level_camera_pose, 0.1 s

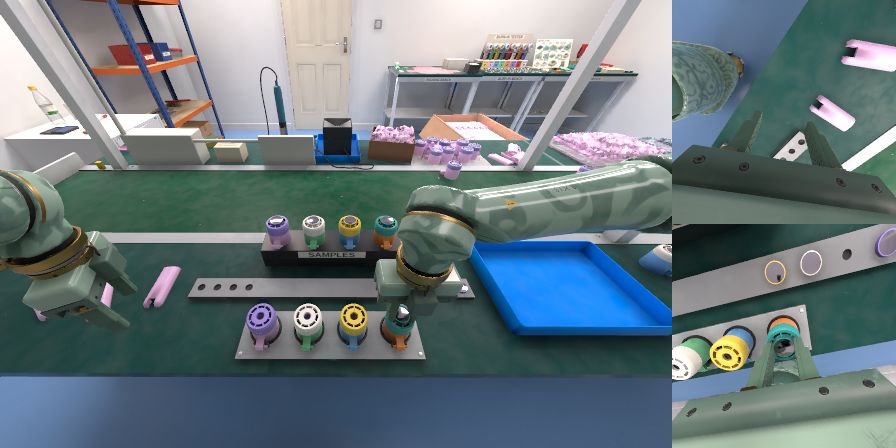R 117 378 189, 0 100 0, 100 0 0, 27. L -357 353 188, 0 100 0, -42 0 91, 60. Base. Head 0 42. Camera 457, 0 67 74, 100 0 0
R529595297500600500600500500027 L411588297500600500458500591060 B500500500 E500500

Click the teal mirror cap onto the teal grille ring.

R529595297500600499600500500000
